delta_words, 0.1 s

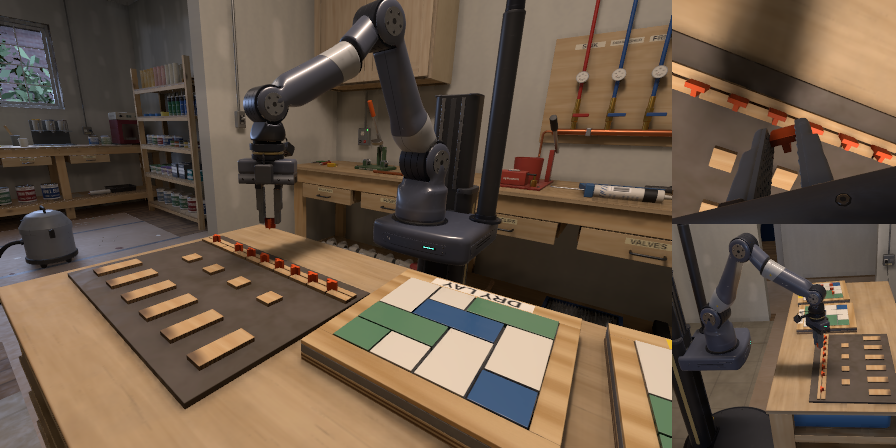R -136 180 684, 0 100 0, 100 0 -5, 21. Base. Camera 290, 0 27 96, 100 -2 0

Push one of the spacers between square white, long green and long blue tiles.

R right 47 down 1 near 34 ccw 22 close 21 B500500500
